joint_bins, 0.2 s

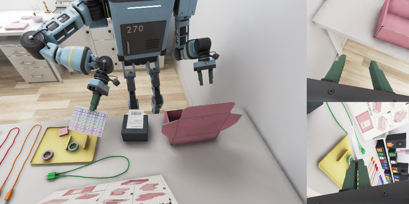R joints 84 57 -95 126 10 -94 16, 492 -328 159, 73 -43 -53, 46 -27 85, 4. L joints 13 6 3 136 7 -95 3, 418 282 116, 62 1 -79, 1 -100 0, 50. Torso joints 482. Base. Camera 991 -194 693, -65 19 -74, 27 96 1

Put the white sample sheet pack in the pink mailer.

130 91 138 112 151 86 145 0 128 128 128 128 128 128 128 116 128 128 128 128
